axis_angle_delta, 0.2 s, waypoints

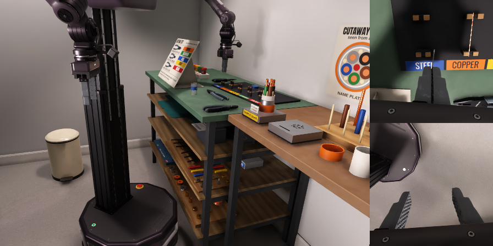R 140 -309 969, 0 0 -100, 49 -87 0, 58. L 282 576 957, 0 0 -100, 69 -72 0, 1. Base. Camera 775 -878 1187, -43 83 -35, 89 46 2

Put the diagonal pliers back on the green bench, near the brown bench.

left position: 0.2 1.2 -0.1; rotation: 0.09 -0.01 1.00 5.0; gripper: 0.4
base: 0.0 0.0 0.0
